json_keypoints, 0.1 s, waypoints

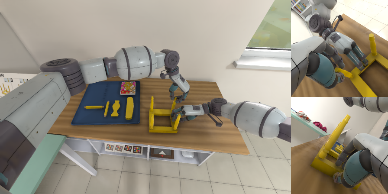R 632 -141 35, -2 57 -82, -4 82 57, 18, tips 21 38 153, 30 77 154, 6 77 154. L 703 -114 153, 3 18 -98, 17 97 18, 4, tips 21 -47 152, 34 -78 154, 8 -66 151. Base. Head 6 46. Camera 185 9 684, 69 7 -72, 10 -99 0
{"right": {"points": [634.6, -209.2, 133.6, 632.9, -156.4, 24.2, 631.2, -125.0, 46.1], "thumb": [21.4, 38.5, 153.0], "index": [30.0, 77.2, 154.3], "middle": [6.1, 77.1, 154.2]}, "left": {"points": [698.9, -134.9, 271.3, 704.9, -102.0, 155.4, 700.6, -125.6, 151.0], "thumb": [21.3, -47.0, 151.9], "index": [33.7, -77.6, 153.9], "middle": [7.6, -66.0, 150.7]}, "base": [0.0, 0.0, 0.000], "head": [0.105, 0.803]}

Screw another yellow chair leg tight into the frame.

{"right": {"points": [634.4, -209.0, 127.7, 631.8, -155.6, 18.9, 630.7, -127.3, 38.3], "thumb": [21.1, 38.6, 153.4], "index": [30.0, 77.3, 155.2], "middle": [6.1, 71.1, 153.2]}, "left": {"points": [697.6, -136.4, 270.7, 705.0, -93.4, 156.7, 697.0, -137.5, 148.6], "thumb": [21.3, -37.0, 152.9], "index": [33.7, -86.6, 153.9], "middle": [8.6, -83.0, 153.7]}, "base": [0.4, 0.3, 0.000], "head": [0.102, 0.803]}
